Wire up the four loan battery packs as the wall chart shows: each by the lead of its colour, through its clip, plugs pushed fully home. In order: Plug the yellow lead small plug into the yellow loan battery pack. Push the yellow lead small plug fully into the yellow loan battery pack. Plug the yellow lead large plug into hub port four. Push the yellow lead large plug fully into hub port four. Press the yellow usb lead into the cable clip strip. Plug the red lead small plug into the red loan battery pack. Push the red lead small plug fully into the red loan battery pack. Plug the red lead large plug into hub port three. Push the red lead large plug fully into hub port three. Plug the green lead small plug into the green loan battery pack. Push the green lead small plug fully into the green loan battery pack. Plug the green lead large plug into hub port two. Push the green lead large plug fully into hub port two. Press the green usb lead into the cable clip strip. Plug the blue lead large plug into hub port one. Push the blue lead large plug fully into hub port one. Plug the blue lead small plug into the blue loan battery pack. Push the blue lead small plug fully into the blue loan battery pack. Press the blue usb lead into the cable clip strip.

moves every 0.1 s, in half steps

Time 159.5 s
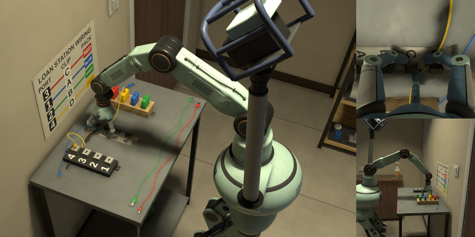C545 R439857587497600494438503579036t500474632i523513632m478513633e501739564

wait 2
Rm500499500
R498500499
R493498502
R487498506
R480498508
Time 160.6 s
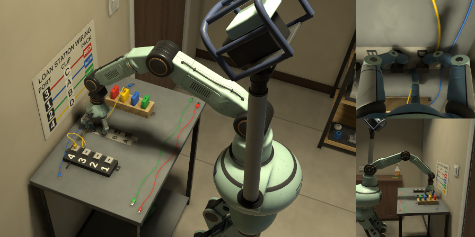C545 R433857589497600494438503579036t500474633i523513632m477512633e499744565

R488502504
R493500502i500500501m500501500
R497500501
hold
hold
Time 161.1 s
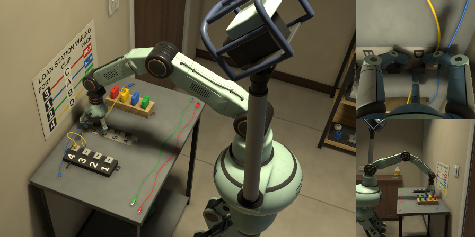C545 R431857590497600494438503579036t500474633i522513633m478513633e498746566

R507494498498500499500
R515486495
R515466495
R513450494
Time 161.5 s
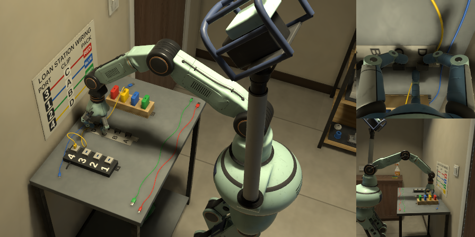C545 R433853589497600493438504579036t500474633i522513633m478513633e500741565

R510444497
R508448496
R508450488
R513450475
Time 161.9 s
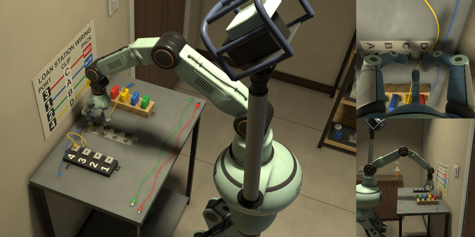C545 R435842587497600493438504579036t500474633i522513633m478513633e504733563

R522450455
R529454436
R533456427
R533462427
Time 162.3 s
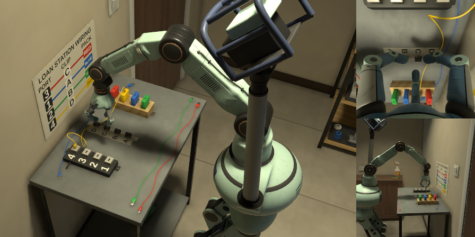C545 R441831575497600494438503579036t500474633i522513633m478513633e510720556

R527468437
R521478454
R511488474
hold
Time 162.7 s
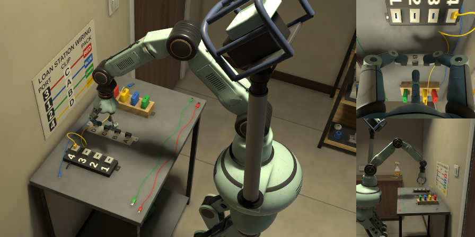C545 R446826564497600493438503579036t500474633i522513633m478513633e515713550

hold
hold
hold
B500495500
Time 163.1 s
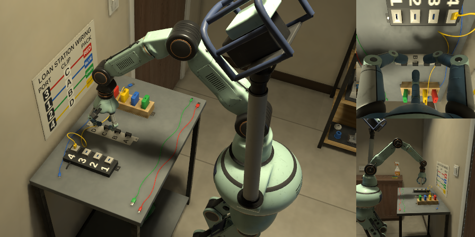C545 R446826564497600493438504579036t500474633i522513633m478513633e515713550

B500487500
B500480500
B499480500
B499485500
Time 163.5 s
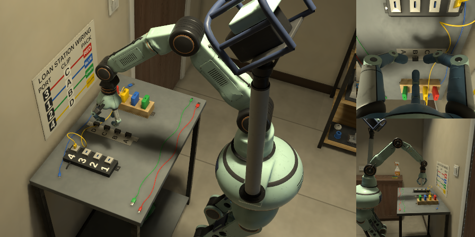C545 R449826571497600493438504579036t500474633i522513633m478513633e517713557

hold
hold
R498500493t500501500i498499500m501499500 B500500500
R507500475t500510500i495497500m504497500
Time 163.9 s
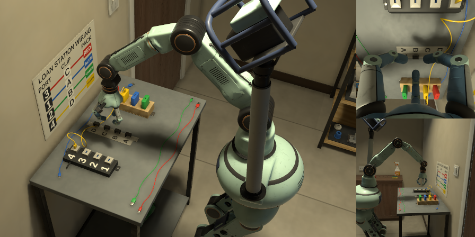C545 R449826572497600493438504579036t500474633i522513633m478513633e518713558

R517500451
R525500420t500504500i495497500m504497500
R528500397t500502500i495497500m504498500
R530500392t500501500m504498500
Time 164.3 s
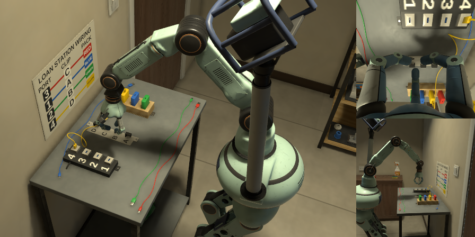C545 R454826556497600493438504579022t500482633i516509633m482510633e521709551

R532500393500498500500t500499499i498499498m502499499
R531500394500490500500t500503497i494496495m506496496
R531500394499478502500t500501499i497498498m502499498
R529502408499460504500t500505498i493496497m506496497
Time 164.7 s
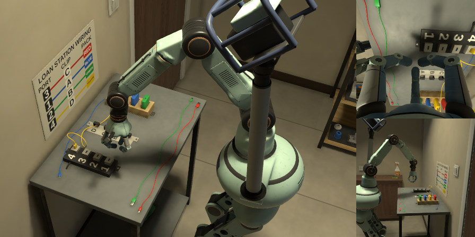C545 R460827536497600494434503575015t500484631i512507630m486508631e525705541

R526502428501446504500t500507497i491495495m509495495
R521500446501440504500t500498501i503502502m498502502
R519500454501438504500t500497503i506504504m496503504
R515502459502438505500
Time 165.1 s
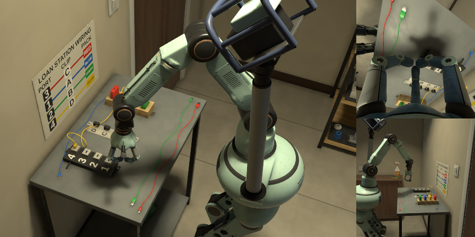C545 R466827519496600494407499538011t500485631i510506630m489507631e528703536

R513502464502438505500
R513502469502440505500
R515502471502440505500
R512502472502440505500
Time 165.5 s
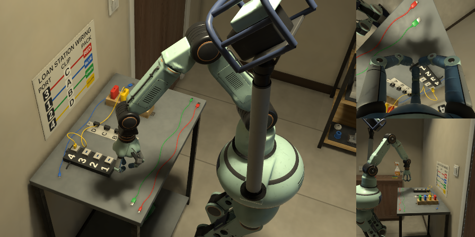C545 R469827512495600494400494492016t500484633i513508632m486508633e529703533

R512500472502438505500
R511500474502440505500
R512502472502440505500
R512502472504438506500
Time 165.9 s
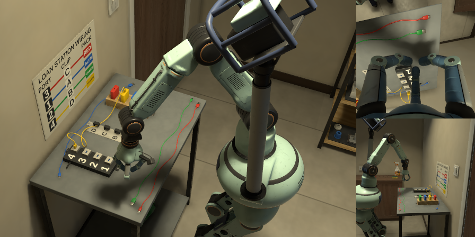C545 R471828507494600494412492453016t500484633i513508632m486508633e530702531

R512502472504438506500
R513500475504440506500
R513502475504440506500
R512502472504438506500
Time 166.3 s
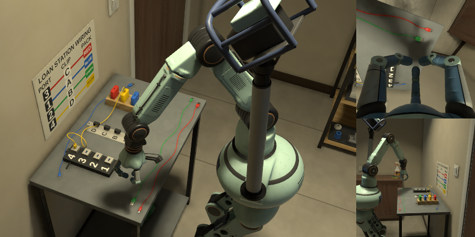C545 R474828500492599494448491415016t500484633i513508632m486508633e531702528

R512502472505438504500
R511504474505440504500
R511506474505442504500
R511506474505440504500
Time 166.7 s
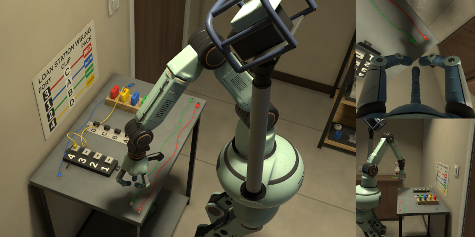C545 R476829495491599495491494401016t500484633i513508632m486508633e532702525

R512508472506438506500
R514514473506438506500
R514520473507440505500
R511532474507442505500
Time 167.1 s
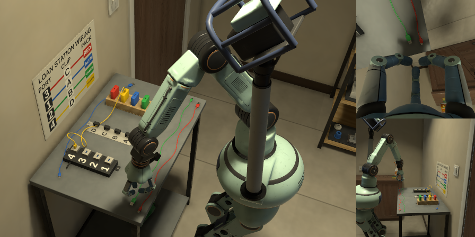C545 R479832489489599495538500407016t500484633i513508632m486508633e531703521

R511542476505446504500
R508554484503464503500
R505560493502486501500
R501552498500496500500
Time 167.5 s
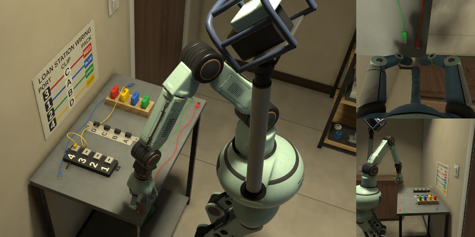C545 R481841485489599495561503421016t500484633i513508632m486508633e526709516

R499538502
R501530503
R500526500
R500518500
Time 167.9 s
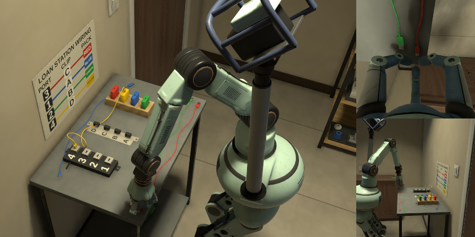C545 R481850485489599495562503421016t500484633i513508632m486508633e521713514

R500508500
hold
hold
hold
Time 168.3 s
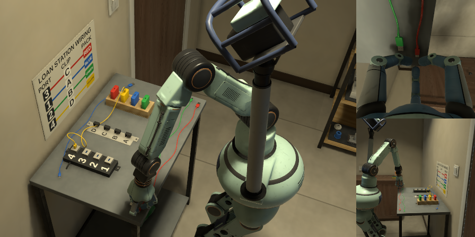C545 R481851485489599495561503421016t500484633i513508632m486508633e521714514

R505516510
R510532519
R508530513
R502522505
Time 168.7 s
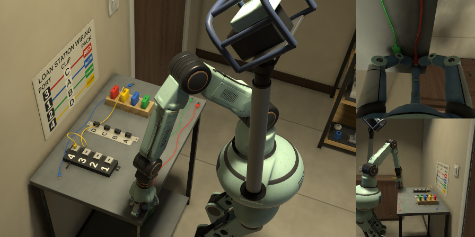C545 R482857488489599495561503421016t500484633i513508632m486508633e519716513

R501516503
R500510500
hold
hold
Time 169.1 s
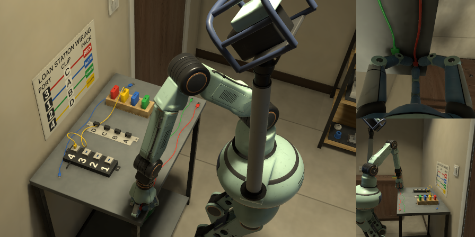C545 R482858487488599495561503421015t500484633i513508632m486508631e518717513

hold
Ri501501501m499500502
R499504502t500505500i497498501m503498502
Rm503498501
hold
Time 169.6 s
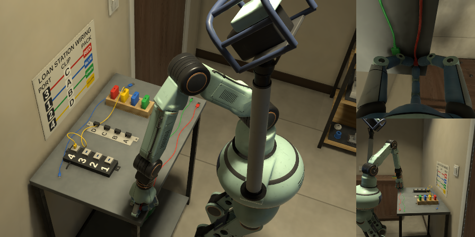C545 R482857487488599495562503421012t500487633i512507633m487508632e518717513

Rt500501498i498499498m501499499
Rt500502497i497498497m503498498
hold
R502504501t500503499i496498498
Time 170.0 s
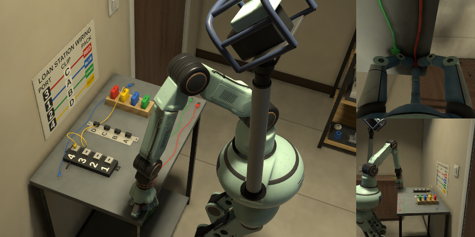C545 R482858487488599495561503421011t500487632i512507632m488507631e518717513

hold
hold
hold
R502476501500508500500
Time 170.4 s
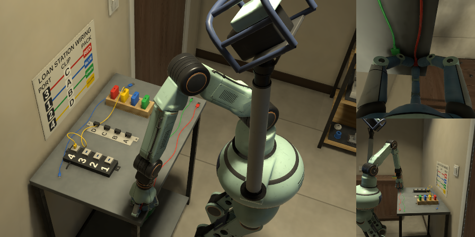C545 R482857488489599495561503421010t500487632i511508632m489507631e518717513

R502446505500520500500
R510420520499536497500i497496498m502499500
R519406536498548493500
R526404552499554491500
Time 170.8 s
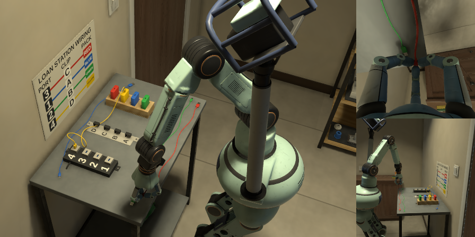C545 R485839493490599497536501407010t500487633i511507632m489506632e528706520

R529408561500558489500
R531408566500560489500
R531410566500560489500
R524418575500562489500
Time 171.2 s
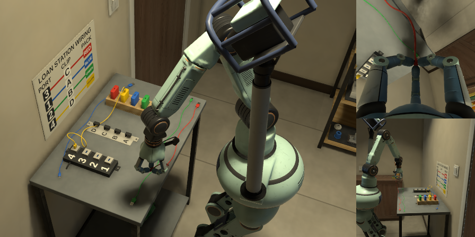C545 R491822506495600499497499400010t500487633i511507632m489506632e544694532

R515432582501562490500
R499450591503562492500
R487468602502564494500
R474486608501564496500
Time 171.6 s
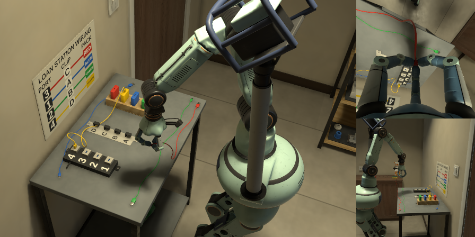C545 R491811528500600499446499416010t500487633i511507632m489506632e554690541

R467496611501564498500
R464500612502562501500
R463500614502562501500i498495497m501500499
R465500615503564499500
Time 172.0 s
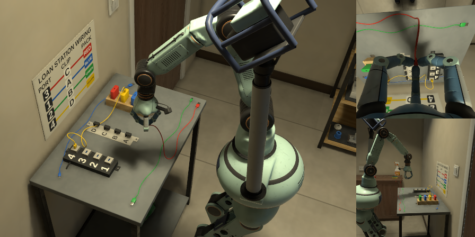C545 R484810552500600499414499449010t500487633i512507632m489506632e550691546

R463504614503564499500
R458506612502564501500
R453510607499564502500
R449516601497562501500
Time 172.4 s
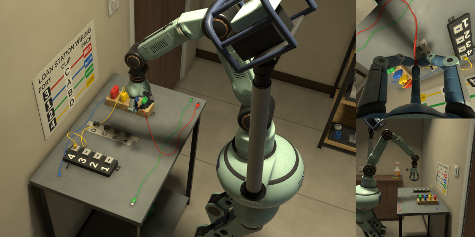C545 R475812576499600498400499495010t500487633i512506632m490507631e541696554

R446520598496562501500
R443522594494562500500
R438524595494564500500
R437524594494564500500
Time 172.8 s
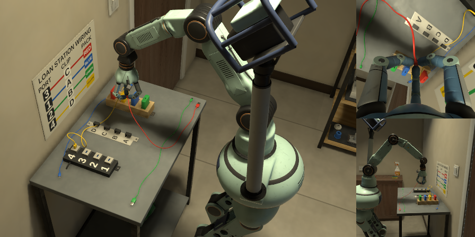C545 R462816596498600493409501541010t500487633i512506632m490507631e529706565

R440526591492562499500
R440534591492560499500
R444540586492556499500
R461542561496538501500
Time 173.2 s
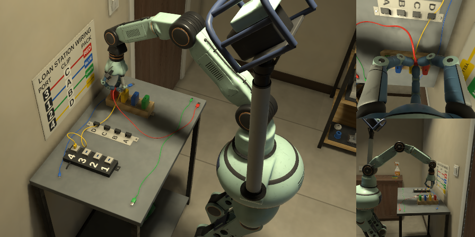C545 R450823615496599487434507575010t500487633i512506632m490507631e518723579

R479538535498518499500
R490532517500508500500
R494532511i497497498m499500501
R497528508t500502498i498498499
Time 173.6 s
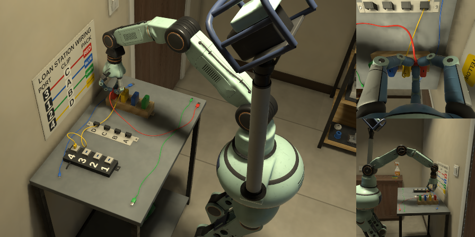C545 R448830619495599487439507579010t500487633i512507632m489507632e515730583

R498526506
R498516506m501499499
R499508504i497497498
R500504500
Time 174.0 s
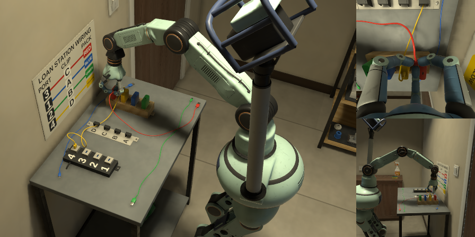C545 R447833620495599487439507579010t500487632i512507633m489506632e514733584

Rm499500500
hold
hold
R490502505t500502499m501500499
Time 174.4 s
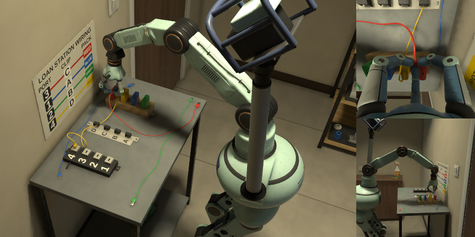C545 R447834620495599487439507579011t500487632i512507633m489506631e514733584

R478506509
R476514508
R483518507
R490516505
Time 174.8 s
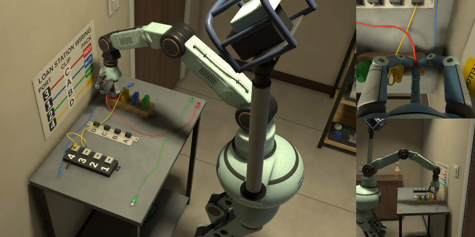C545 R443837621495599487438507578010t500487632i512507633m489506631e511738585

R497514501
R500506500
Rm500500501
hold
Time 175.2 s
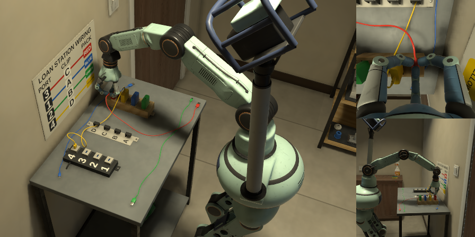C545 R442837622495599487438507579010t500487632i512507633m489506631e511740586

hold
R504502508
R506502513
R506500513502500501500
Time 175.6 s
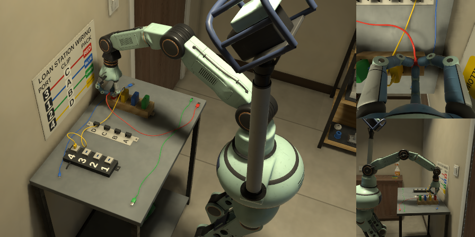C545 R443837623495599488438507579009t500487632i512506633m490505630e511740586

R503496510504500499500
R504494508505500498500
R504492508505500498500
R504494508508500496500
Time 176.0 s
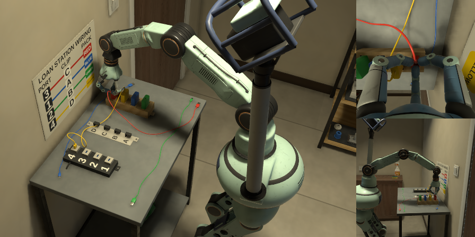C545 R444836625496600492439504579010t500487633i512507633m489506631e511739586

R503494510508500496500
R505496510508500496500
R506498513508500496500
R505500510508500496500
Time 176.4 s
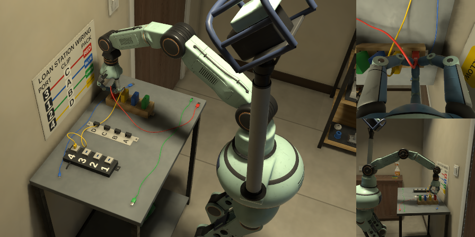C545 R445835627499600497439501579011t500486633i513507633m489506631e511738585

R503502510508500496500
R502502507
hold
hold
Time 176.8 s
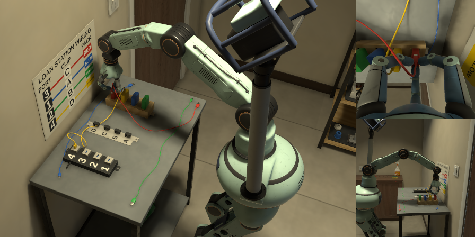C545 R445835628500600500439500579011t500486633i512507633m489506631e511738585

hold
R502502505
R505502510
R503502510
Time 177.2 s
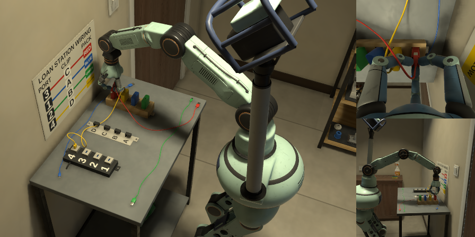C545 R446836629500600500439500579011t500486633i512507633m489506631e511738585

Ri496498498m501500500
hold
hold
R501496498
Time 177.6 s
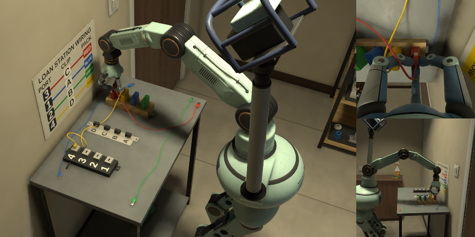C545 R446836630500600500439500579009t500487632i511507633m490506631e511739585

R501492498
R501490498
R498490499502494501500
R497492503507466498500
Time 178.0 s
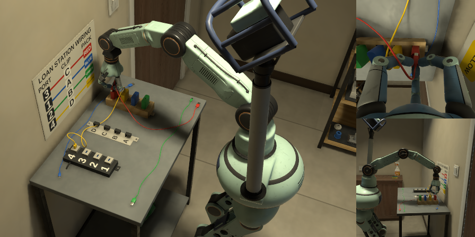C545 R445834630500600501435499576009t500487632i511508633m490506631e511737585

R495494509513432498500
R492494510519408500500
R495494509520396503500
R498496506521390507500
